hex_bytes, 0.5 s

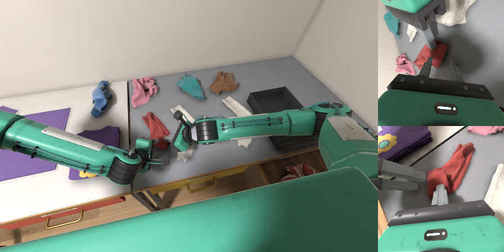R -91 582 353, -72 64 25, 32 -1 95, 0. L -136 571 306, 17 72 67, -17 69 -70, 44. Base. Head -12 54. Camera 1412, 0 81 59, 100 0 0

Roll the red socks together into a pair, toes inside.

8037FE804800800800FD57FD7C78D58DD7F380BA84800800800800800
